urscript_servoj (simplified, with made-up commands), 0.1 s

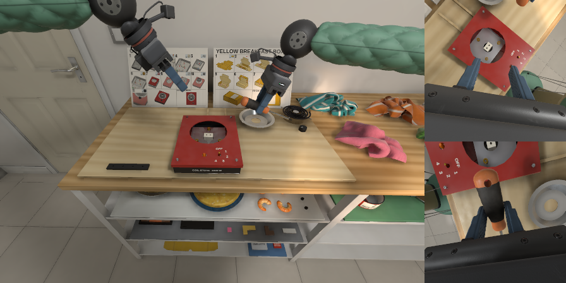R joints 110 53 -98 119 112 -73 -26, 656 -147 188, 0 33 -94, 100 0 0, 31. L joints 125 54 -102 128 111 -60 8, 608 103 290, 22 -47 -85, -90 -44 0, 52. Torso joints 589. Base. Camera 145 2 476, 75 1 -66, 2 -100 0
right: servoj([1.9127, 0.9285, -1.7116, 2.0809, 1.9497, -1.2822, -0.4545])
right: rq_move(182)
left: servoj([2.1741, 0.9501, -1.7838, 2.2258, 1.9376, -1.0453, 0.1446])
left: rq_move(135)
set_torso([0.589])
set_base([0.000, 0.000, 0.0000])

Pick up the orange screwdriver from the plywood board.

right: servoj([1.8389, 0.9304, -1.6331, 2.1112, 2.0298, -1.0611, -0.4442])
right: rq_move(255)
left: servoj([2.0512, 0.8913, -1.6942, 2.1402, 2.0737, -0.9660, -0.1911])
set_base([0.000, 0.000, -0.0003])
